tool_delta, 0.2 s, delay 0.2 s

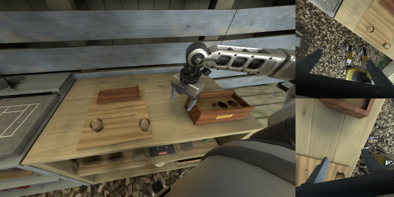R 149 324 311, 0 100 1, 62 0 -78, 80. L -379 -11 79, 0 100 0, 88 0 47, 110. Base. Head -28 44. Camera 495, 0 70 72, 100 0 0

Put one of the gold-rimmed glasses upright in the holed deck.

R410464500500499476500 L500500500 B500500500
